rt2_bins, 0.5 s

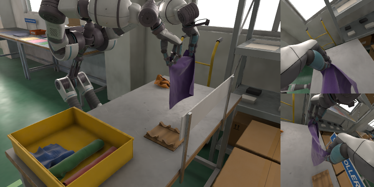R 891 -106 1186, -1 2 -100, 65 76 1, 0, tips 20 52 153, 30 64 155, 7 58 153. L 888 145 1182, 0 0 -100, 26 -97 0, 0, tips 20 -51 153, 32 -63 155, 5 -62 154. Base. Camera 1386 -961 1465, -56 71 -42, 78 62 1

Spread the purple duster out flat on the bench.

0 131 129 122 124 126 153 255 128 128 128 128 128 128 128 128 128 131 129 121 128 128 168 255 128 128 128 128 128 128 128 128 128 128 128 128
